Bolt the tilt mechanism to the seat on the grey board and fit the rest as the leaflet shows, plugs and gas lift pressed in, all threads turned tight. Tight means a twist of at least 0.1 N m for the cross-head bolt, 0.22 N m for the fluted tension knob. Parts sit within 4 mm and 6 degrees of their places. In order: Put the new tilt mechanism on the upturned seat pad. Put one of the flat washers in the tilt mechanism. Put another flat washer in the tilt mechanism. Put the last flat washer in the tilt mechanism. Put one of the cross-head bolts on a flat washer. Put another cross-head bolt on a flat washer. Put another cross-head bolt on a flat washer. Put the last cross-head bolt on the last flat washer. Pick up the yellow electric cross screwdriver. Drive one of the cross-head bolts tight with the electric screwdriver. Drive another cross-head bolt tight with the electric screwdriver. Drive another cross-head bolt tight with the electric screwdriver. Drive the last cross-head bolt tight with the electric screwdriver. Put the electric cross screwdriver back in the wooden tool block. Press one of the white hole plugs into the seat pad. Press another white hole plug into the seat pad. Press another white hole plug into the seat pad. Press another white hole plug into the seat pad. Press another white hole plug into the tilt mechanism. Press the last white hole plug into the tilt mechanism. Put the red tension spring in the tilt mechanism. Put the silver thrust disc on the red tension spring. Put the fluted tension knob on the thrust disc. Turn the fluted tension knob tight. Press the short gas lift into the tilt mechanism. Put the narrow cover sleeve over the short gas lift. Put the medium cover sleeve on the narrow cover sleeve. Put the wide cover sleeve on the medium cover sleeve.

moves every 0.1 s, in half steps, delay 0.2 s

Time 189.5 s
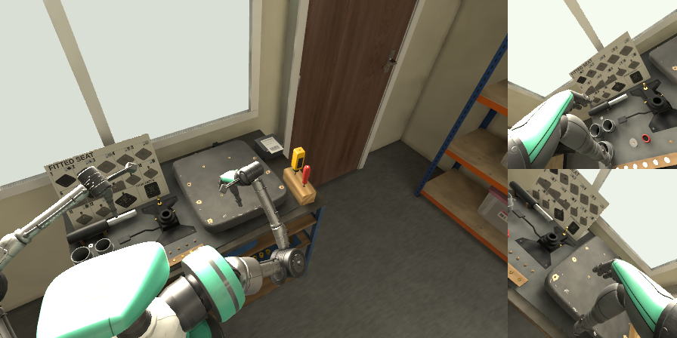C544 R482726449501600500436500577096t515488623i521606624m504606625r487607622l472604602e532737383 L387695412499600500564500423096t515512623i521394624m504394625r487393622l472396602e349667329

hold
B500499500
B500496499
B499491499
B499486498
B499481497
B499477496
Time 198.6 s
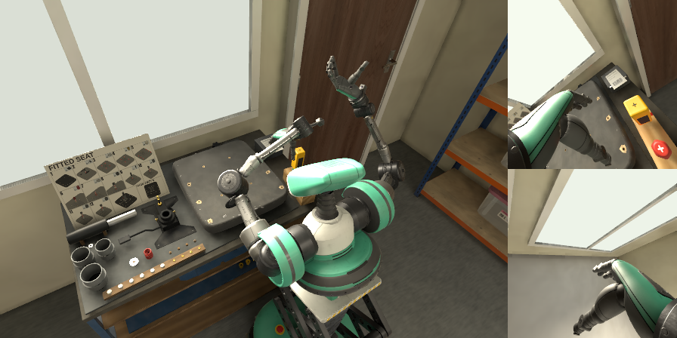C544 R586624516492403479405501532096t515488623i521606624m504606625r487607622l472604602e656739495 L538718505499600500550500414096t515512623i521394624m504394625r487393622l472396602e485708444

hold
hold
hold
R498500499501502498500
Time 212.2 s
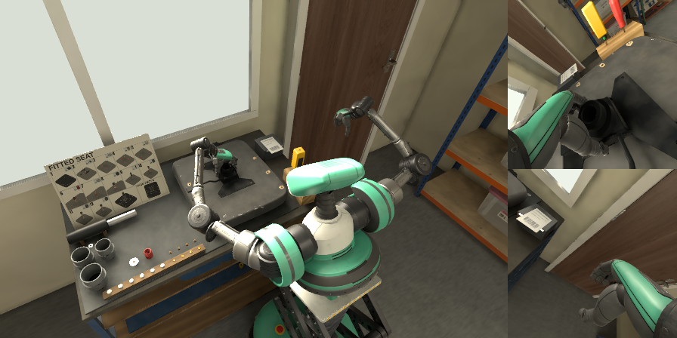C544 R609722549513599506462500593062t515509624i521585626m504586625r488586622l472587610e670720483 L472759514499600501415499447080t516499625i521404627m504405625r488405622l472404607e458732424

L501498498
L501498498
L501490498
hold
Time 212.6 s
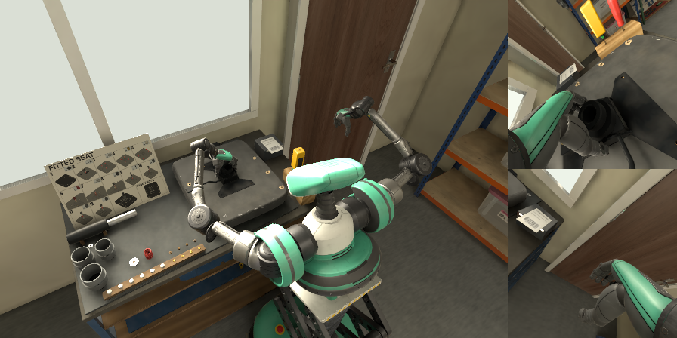C544 R609722548513599506462500593062t515509624i521585626m504586625r488586622l472587610e670720483 L472760513499600501415500447080t516499625i520404627m504405625r488405622l472404607e458733423

hold
hold
hold
hold
Lt501453493i500519502m500515499
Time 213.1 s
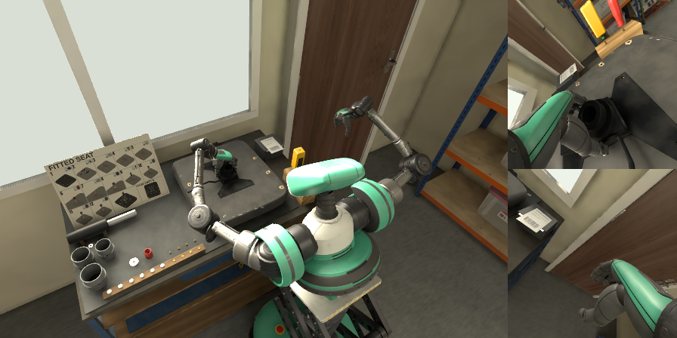C544 R609722549513599506462500593062t515509624i521585626m504586625r488586622l472587610e670720483 L472760513499600501415499447080t515499625i521404627m504405625r488405622l472404607e458733423

L504496497500502500500t500477500i500509502m500507500
Lt500501500i500499500m500500501
Lm500499500r500499500l500499500
Lt500501501i500498500m500498500r500498500l500498499
L501498498t500501501m500498500r500497500l500497499
Lt500501501m500497500r500496500l500496498
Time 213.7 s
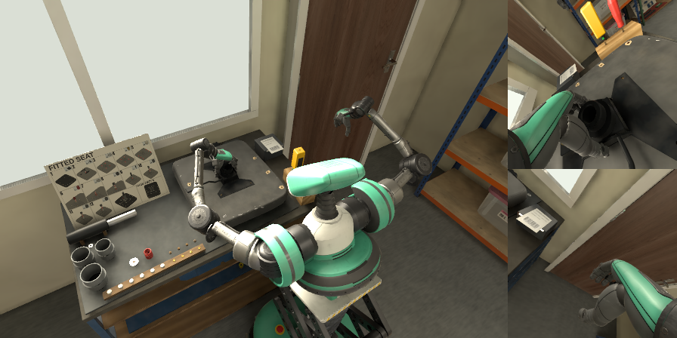C544 R609722548513599506462500593062t515509624i521585626m504586625r488586622l472587610e670720483 L472759513499600501415500448084t515502625i520403627m504403626r488404622l472404607e459733423

hold
Li500498499
L500496500
L497472496t501498500
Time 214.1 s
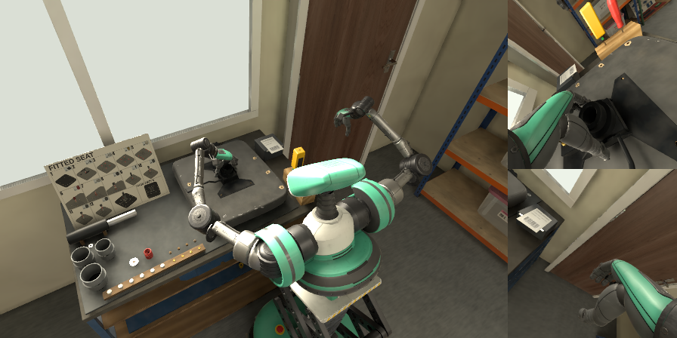C544 R610722548513599506462500593062t515509624i521585626m504586625r488586622l472587610e671720483 L473759513499600501415499448088t515505625i520403627m504400626r488400622l472401605e459732424

L496442491i500497499
L487420474t500501500m500498500r500499500l500499500
L476414457t500504499i500492498m500496500r500496500l500497499
L465420440t499505499i501491498
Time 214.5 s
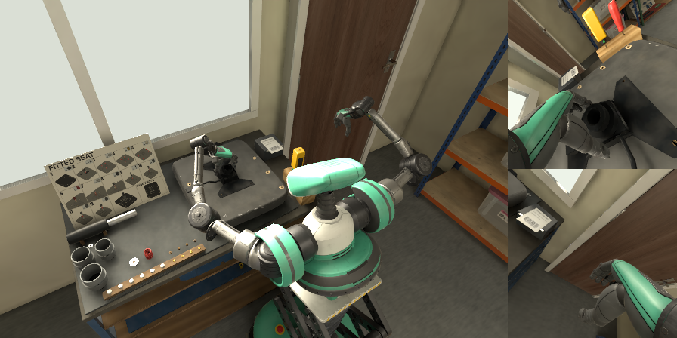C544 R610722548513599506462500593062t515509624i521585626m504586625r488586622l472587610e671720483 L472751512499600501414499448085t516503625i520405627m504400626r488400622l472400605e458728423

L458432427498498499500i501493498e471476450
L455444420498492499500t500503499i501498499
L456454419498486499500
L461468430498476499500
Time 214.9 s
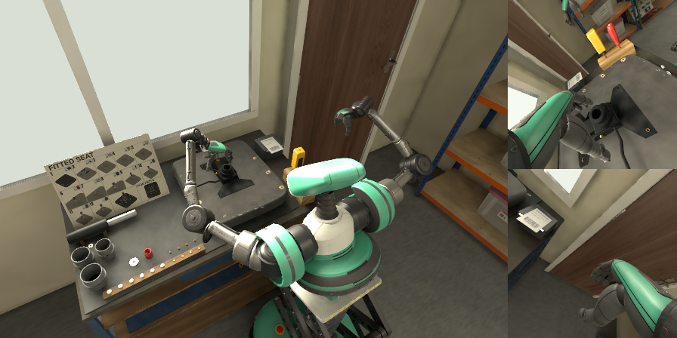C544 R609722548513599506462500593062t515509624i521585626m504586625r488586622l472587610e670720483 L464735498499600501415499447096t515508624i521399626m504397626r487396622l472398603e452724413

L467476443500468500500i500496499
L475482454500464500500
L477486458498462499500
L476488460498464499500
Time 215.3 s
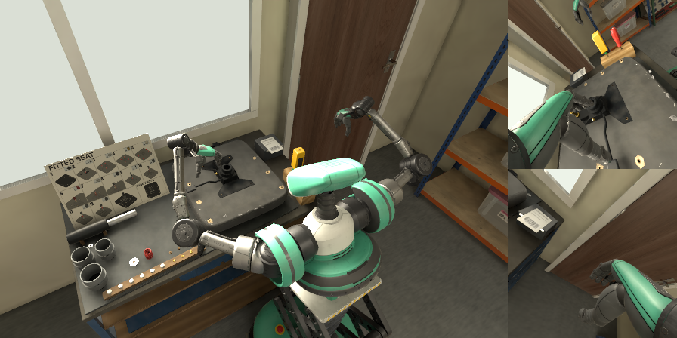C544 R609722548513599506462500593062t515509624i521585626m504586625r488586622l472587610e671720483 L456729484499600501427500431096t515509624i521400626m504397626r487396622l472398603e447724398

L476488460500464500500
L478490461500464500500e494494440
L476490460500464500500e497492439
L477490458500464500500
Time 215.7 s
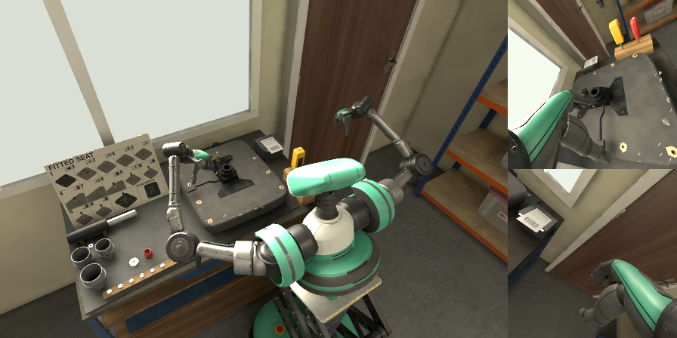C544 R609722548513599506462500593062t515509624i521585626m504586625r488586622l472587610e671720483 L451726476499600500449500414096t515509624i521397625m504397626r487396622l472398603e445724386

L477492458500462500500
L476492460500462500500
L477492458498464499500
L477494458498464499500
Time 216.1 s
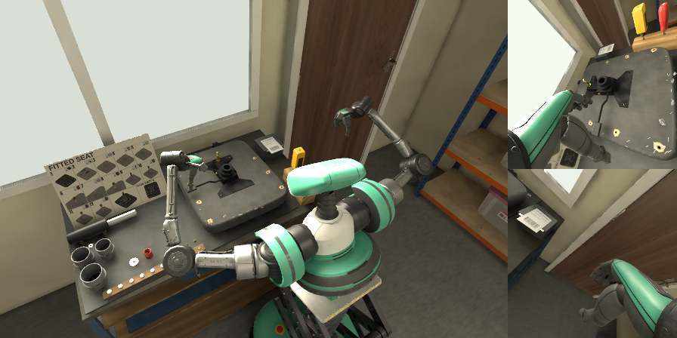C544 R609722548513599506462500593062t515509624i521585626m504586625r488586622l472587610e671720483 L446725467499600500475500403096t515509624i521397625m504397626r487396622l472398603e445723374

L476494460500464500500
L476496460500464500500
L477496458500464500500
L477496458499464502500
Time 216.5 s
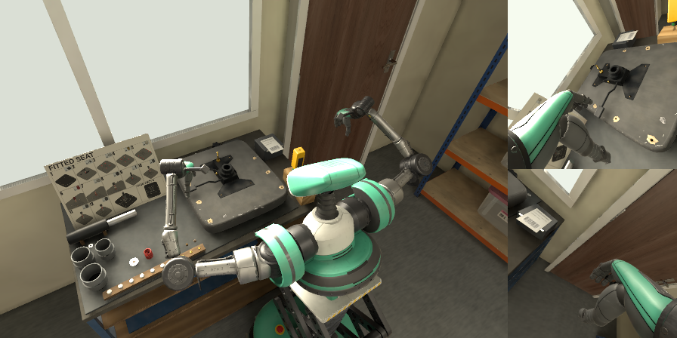C544 R610722548513599506462500593062t515509624i521585626m504586625r488586622l472587610e671720483 L441724458500600500502500400096t515509624i521397625m504397626r487396622l472398603e447722364

L477496458499464502500
L477498458500464500500
L476498460498464499500
L475500459498464499500
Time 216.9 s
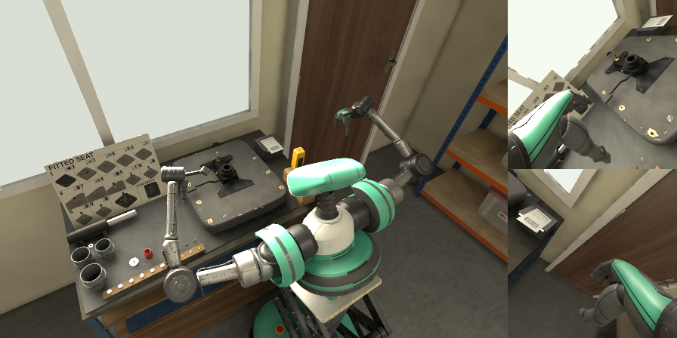C544 R610722548513599506462500593062t515509624i521585626m504586625r488586622l472587610e671720483 L436723449499600499530500404096t515509624i521397625m504397626r487396622l472398603e450721355

L476500460500464500500
L477500458500462500500
L477502458499462502500
L477504458497464501500
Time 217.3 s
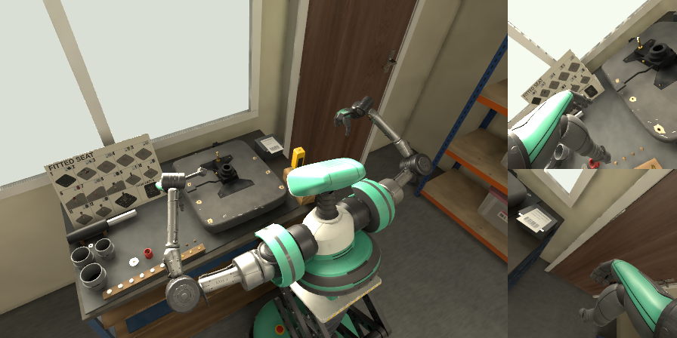C544 R609722548513599506462500593062t515509624i521585626m504586625r488586622l472587610e671720483 L430723439500600499558499418096t515509624i521397625m504397626r487396622l472398603e453721348

L476504460498464499500
L476504460500464500500
L477506458499464502500
L477506458499464502500e509504484
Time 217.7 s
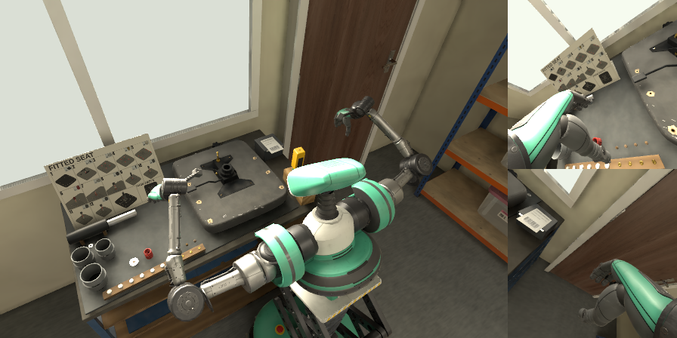C544 R610722548513599506462500593062t515509624i521585626m504586625r488586622l472587610e671720483 L425724431501600499576499435096t515509624i521397625m504397626r487396622l472398603e456720343

L476508460500464500500
L476514460500464500500
L476520457498464499500
L480526462498472499500
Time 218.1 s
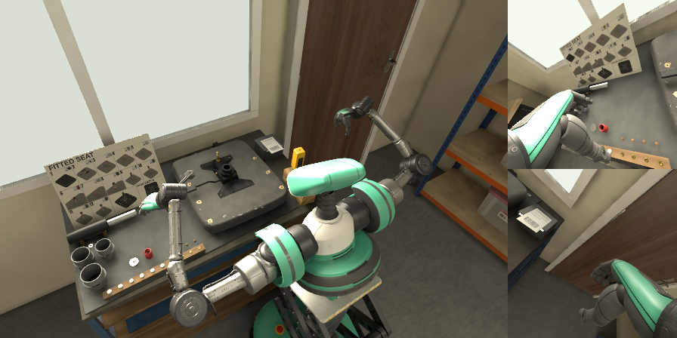C544 R610722548513599506462500593062t515509624i521585626m504586625r488586622l472587610e670720483 L420726422500600499591499458096t515509624i521397625m504397626r487396622l472398603e458720339

L484530471499482502500
L491520484499490502500
L498508495
hold
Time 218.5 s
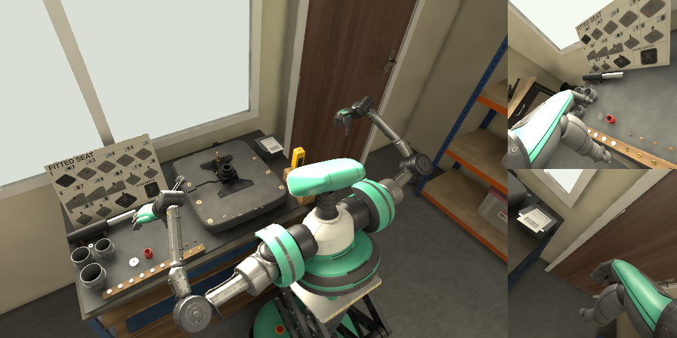C544 R609722548513599506462500593062t515509624i521585626m504586625r488586622l472587610e670720483 L416732415500600499597499476096t515509624i521397625m504397626r488396622l472398603e461720335

hold
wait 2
L499500502
hold
L499500502
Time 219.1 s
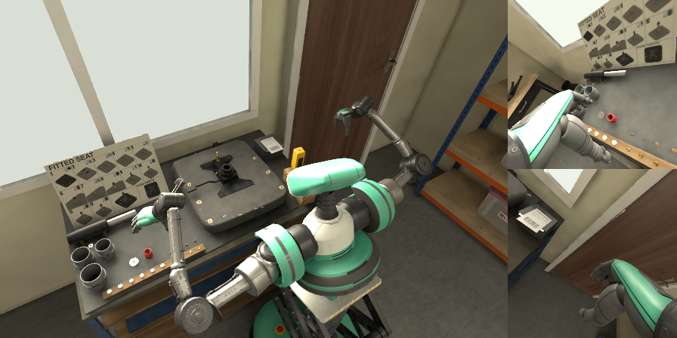C544 R610722548513599506462500593062t515509624i521585626m504586625r488586622l472587610e670720483 L416732415500600498597499476096t515509624i521397625m504397626r488396622l472398603e461720335

hold
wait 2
B500500496
B500500485
B499501470
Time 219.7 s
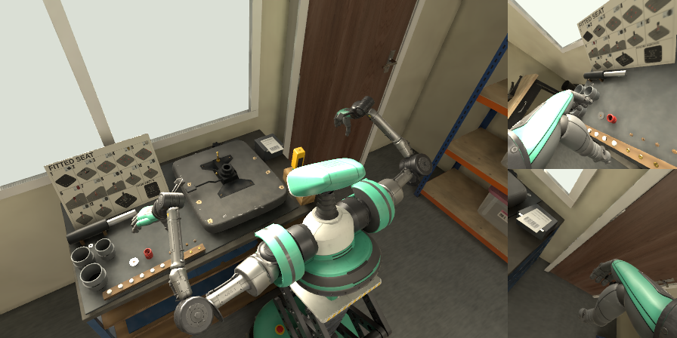C544 R610722548513599506462500593062t515509624i521585626m504586625r488586622l472587610e671720483 L416732415500600498597499476096t515509624i521397625m504397626r488396622l472398603e461720335

B499502455
B499502443
B499502434
L500500500 B499502430
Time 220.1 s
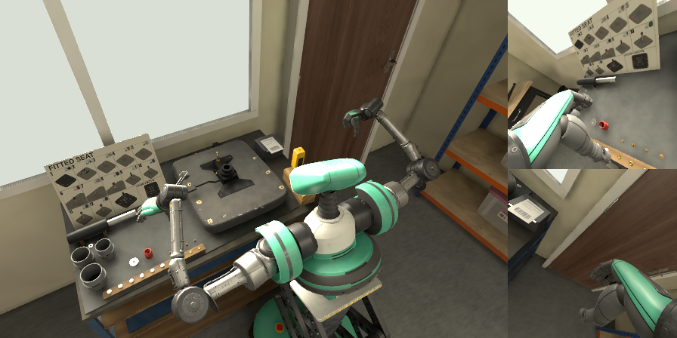C544 R626722544514599504472500596062t515509624i521585626m504586625r488586622l472587610e682720470 L419732431500600498594499466096t515509624i521397625m504397626r487396622l472398603e455720350

B499502431
B498502436
B498502445
B499502456
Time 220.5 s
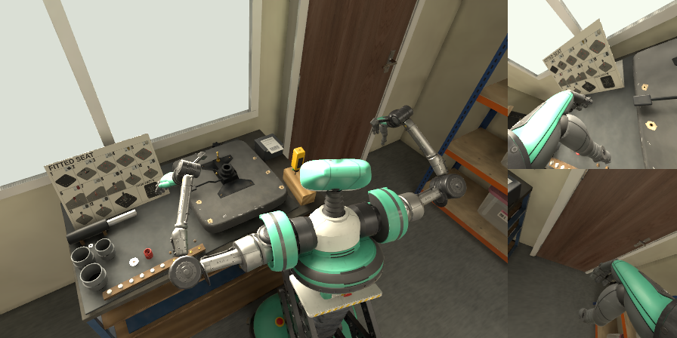C544 R656722530514599501492500600062t515509624i521585626m504586625r488586622l472587610e696720446 L431733462500600498585499447096t515509624i521397625m504397626r488396622l472398603e450720375

B500501471
B500500487
B500500496
B501501498
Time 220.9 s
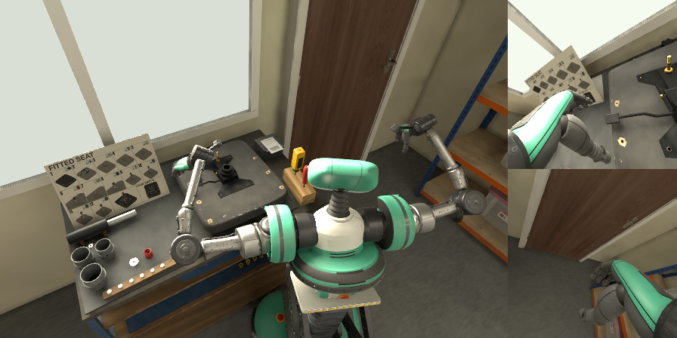C544 R672722519514599500504500600062t515509624i521585626m504586625r488586622l472587610e700720434 L440733478500600498578499438096t515509624i521397625m504397626r488396622l472398603e449720387

B501501498
B500500499
B500500498
B500500496
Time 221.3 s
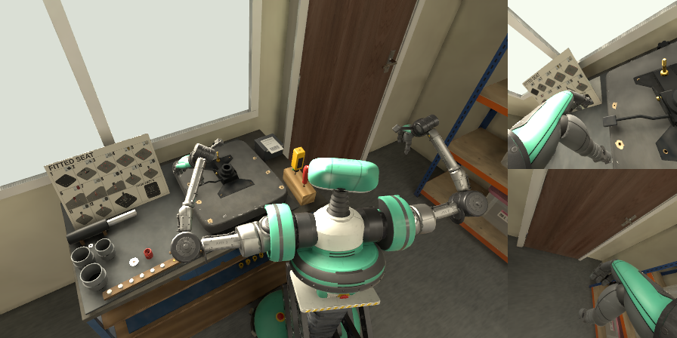C544 R672722519514599500504500600062t515509624i521585626m504586625r488586622l472587610e700720434 L440733479500600498578499437096t515509624i521397625m504397626r488396622l472398603e448720387

B501501495
B501501494
B501502492
B501502491
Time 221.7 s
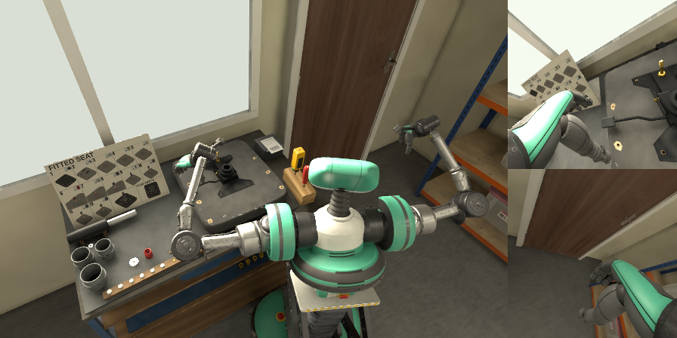C544 R674722518514599500506500600062t515509624i521585626m504586625r488586622l472587610e701720432 L442732481500600498577499436096t515509624i521397625m504397626r488396622l472398603e448720389

B502502490
B502501488
B502502487
B503502486
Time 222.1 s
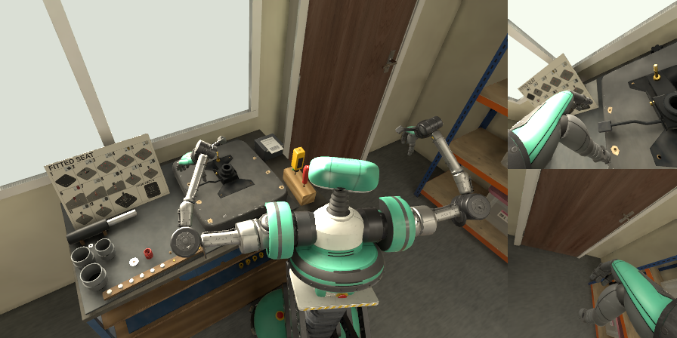C544 R677721515514599499508500600062t515509624i521585626m504586625r488586622l472587610e701720429 L443732485500600498575499434096t515509624i521397625m504397626r488396622l472398603e448720394

B503503485
B503503484
B502503484
B503502483
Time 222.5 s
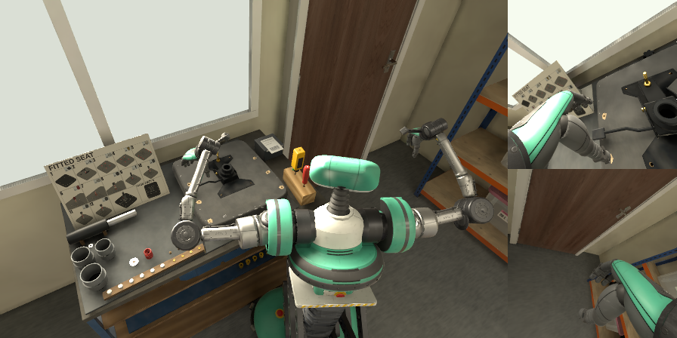C544 R681722512514599499513500599062t515509624i521585626m504586625r488586622l472587610e702720425 L447733492500600498572499431096t515509624i521397625m504397626r488396622l472398603e447720401

B503502483
B503503483
B503503482
B503503482
